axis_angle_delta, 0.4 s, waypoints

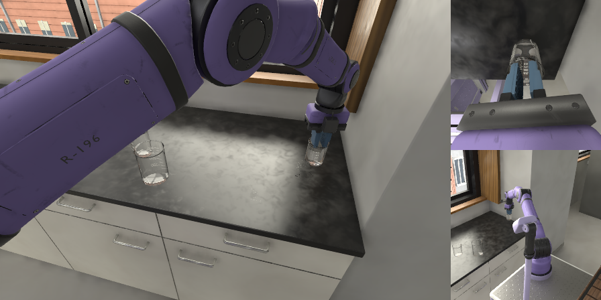R 910 -529 178, 0 -1 -100, 20 -98 1, 14. Camera 298 -413 578, 77 20 -61, 25 -97 0

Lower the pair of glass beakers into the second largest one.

position: 0.8 9.6 1.6; rotation: 0.50 0.82 0.29 0.1; gripper: 2.1
